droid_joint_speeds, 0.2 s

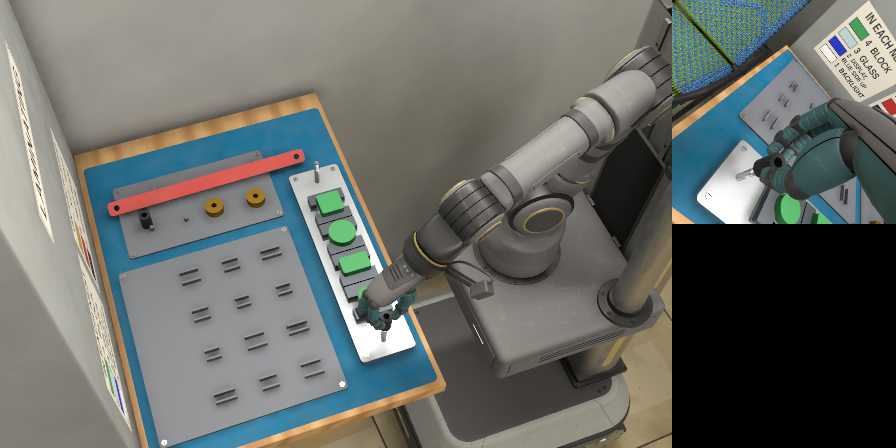R joints 9 -29 32 123 1 47 24, 365 148 904, 0 0 -100, 100 0 0, 11, tips 13 27 104, 20 50 105, 6 51 105. Torso joints 338. Base. Camera 614 655 1980, -18 -52 -83, -94 33 0

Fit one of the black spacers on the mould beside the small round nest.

[0.01, 0.02, 0.07, 0.18, -0.02, -0.19, 0.06, 1.00, 0.000, 0.000, 0.000, 0.000, 0.000, 0.000, 0.000, 0.000, 0.000, 0.000, 0.000, 0.000, 0.00]
